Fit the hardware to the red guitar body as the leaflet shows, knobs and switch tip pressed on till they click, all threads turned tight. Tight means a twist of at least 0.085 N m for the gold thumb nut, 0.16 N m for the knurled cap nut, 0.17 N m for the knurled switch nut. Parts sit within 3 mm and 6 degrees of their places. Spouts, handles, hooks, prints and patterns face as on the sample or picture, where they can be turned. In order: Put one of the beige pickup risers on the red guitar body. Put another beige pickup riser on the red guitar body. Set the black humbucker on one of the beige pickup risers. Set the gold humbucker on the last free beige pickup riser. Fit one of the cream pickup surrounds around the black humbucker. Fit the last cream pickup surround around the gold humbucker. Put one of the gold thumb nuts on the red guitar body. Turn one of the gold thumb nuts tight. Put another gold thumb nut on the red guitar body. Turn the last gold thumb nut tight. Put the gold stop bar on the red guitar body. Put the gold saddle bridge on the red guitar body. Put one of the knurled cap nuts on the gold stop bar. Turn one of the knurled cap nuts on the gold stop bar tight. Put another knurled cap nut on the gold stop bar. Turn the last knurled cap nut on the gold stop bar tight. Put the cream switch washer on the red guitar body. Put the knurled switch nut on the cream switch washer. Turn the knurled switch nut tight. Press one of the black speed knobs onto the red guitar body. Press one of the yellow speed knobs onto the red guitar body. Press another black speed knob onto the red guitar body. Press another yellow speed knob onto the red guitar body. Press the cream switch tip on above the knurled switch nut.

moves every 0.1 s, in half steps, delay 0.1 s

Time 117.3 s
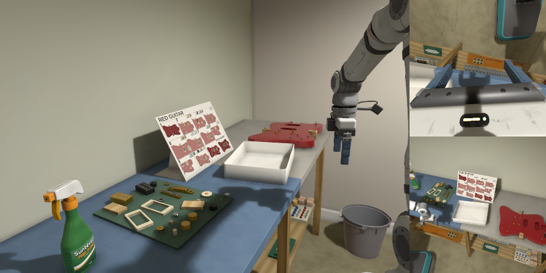C515 R603578460500600500474500403110e593478377

hold
B500500502
B502500506
B503500513
B505500523
R498500500 B506500533
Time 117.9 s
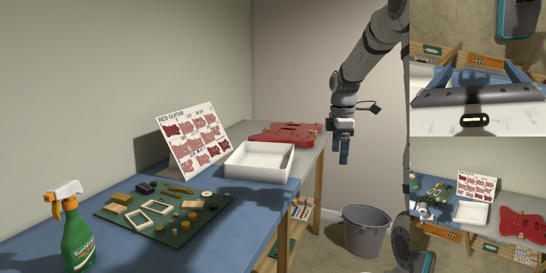C515 R601578460500600500475500403110e592478377

B508500543
R496500500 B510500552
B512500560
B514500568
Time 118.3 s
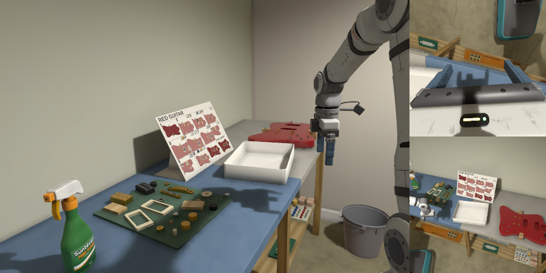C515 R588578460500600500483500401110e587478377

B514500577
R500500500 B515500585
B517501594
B518500601
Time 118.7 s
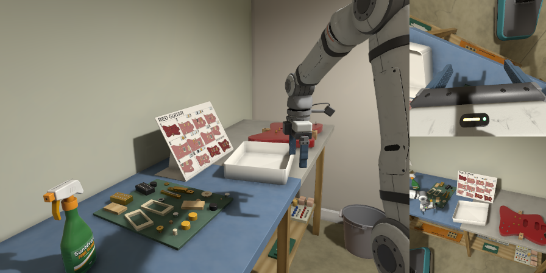C515 R565578458500600500497500400110e576478375

B518500608
R500500500 B519501614
R498500498500498500500 B521502620
B520500623
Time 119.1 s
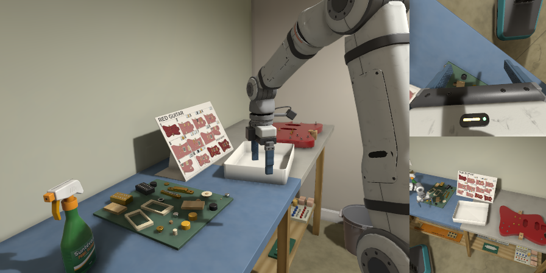C515 R534578448500600500517500402110e562478369

B521501627
R500500498 B525504628
B522500625
R505502510 B522500628
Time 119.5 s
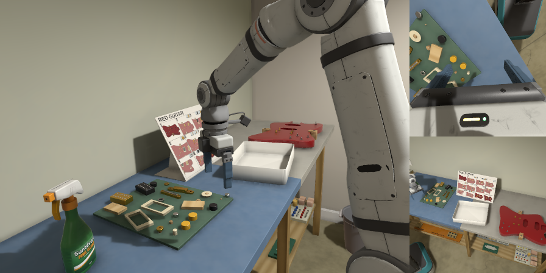C515 R500577427500600501542500409110e548479359

B526506622
B526503618
B524499617
B525504619
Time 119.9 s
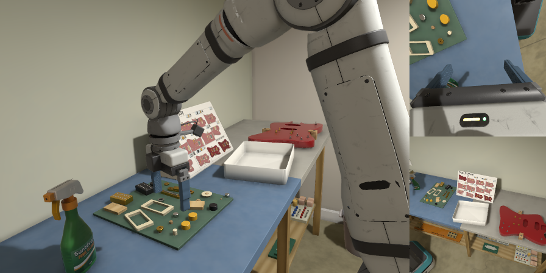C515 R472578401500600500565500424110e536478346

B524504618
B520499613
B521503611
B523507603
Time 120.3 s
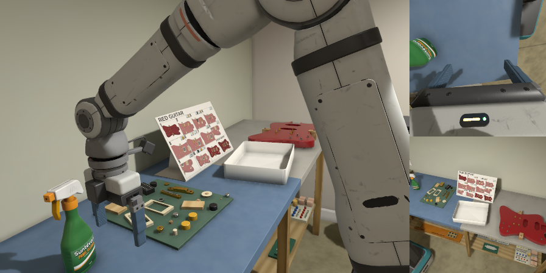C515 R451579369501600499582499443110e527478331

B519501594
B518502594
B519506585
R509494485 B516503579
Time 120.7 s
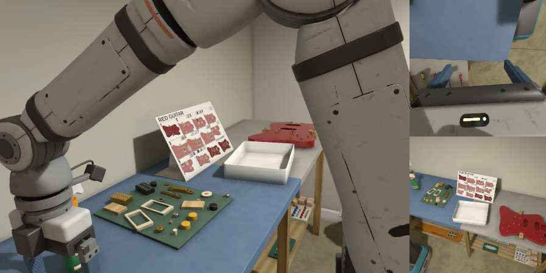C515 R442578334501600499593499462110e524479315

B514502577
B514505568
B512504560
B509502553
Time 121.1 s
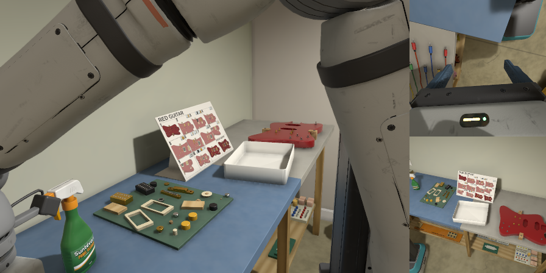C515 R440578308500600500598500478110e523479303

R493504513 B509504545
R504498496500502500500 B508505537
R504496498 B505503528
B503503522
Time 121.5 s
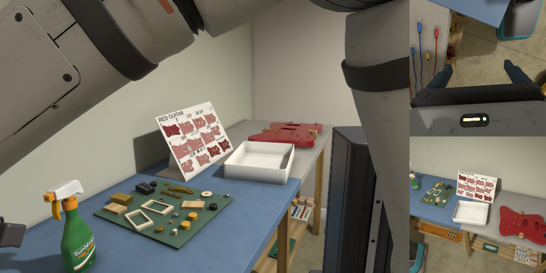C515 R440578294500600500599500487110e524478296

hold
R502500498 B498504507
B493504502
B487504497
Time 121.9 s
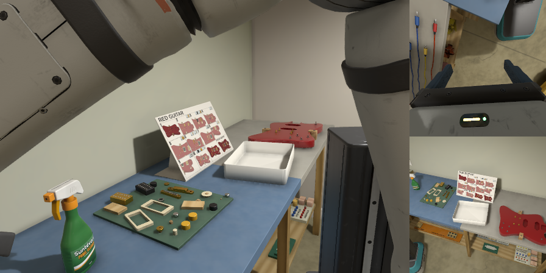C515 R440578292500600500599500489110e524478294

B481504491
B476504487
B470504484
B465503482
